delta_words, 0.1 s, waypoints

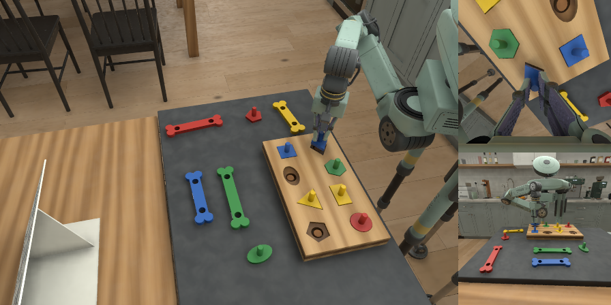R 261 729 711, 0 100 1, -94 0 35, 14. Base. Camera 822, -1 75 66, 100 1 0

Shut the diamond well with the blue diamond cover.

R right 1 down 9 tipaway 0 close 6 B500500500
